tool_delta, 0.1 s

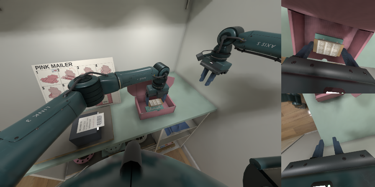R 341 291 411, 0 100 0, -26 0 97, 30. L 88 420 381, -1 100 0, 97 1 25, 91. Base. Camera 492, 0 68 73, 100 0 0

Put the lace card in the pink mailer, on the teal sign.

R500500500 L499501532500500500497 B500500500
